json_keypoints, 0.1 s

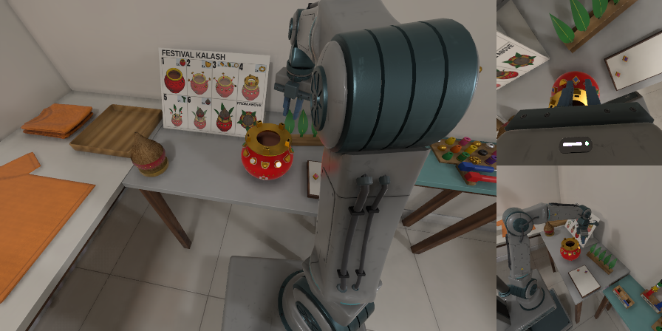R 523 58 190, 3 0 -100, -48 -88 -1, 22. Base. Camera 0 156 557, 64 4 -77, 6 -100 0
{"arm": {"points": [518.6, 58.0, 309.5, 532.6, 76.3, 189.8, 512.4, 39.1, 189.2]}, "base": [0.0, 0.0, 0.000]}

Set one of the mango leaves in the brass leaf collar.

{"arm": {"points": [561.0, 41.9, 268.8, 572.7, 62.6, 149.3, 564.0, 21.1, 148.7]}}
